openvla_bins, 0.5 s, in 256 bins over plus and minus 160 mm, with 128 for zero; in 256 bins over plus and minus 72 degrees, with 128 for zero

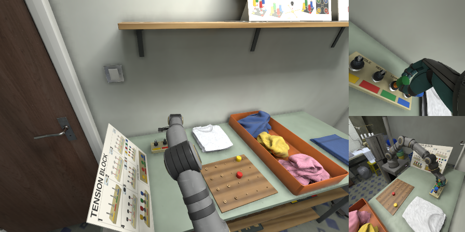R -7 122 882, -1 84 55, 1 -55 84, 19, tips 10 24 104, 20 55 105, 6 57 105. Base. Camera 1482, 0 -83 -56

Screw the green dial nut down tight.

127 127 129 129 188 168 12 129 128 128 128 127 127 128 127 127 128 128 128
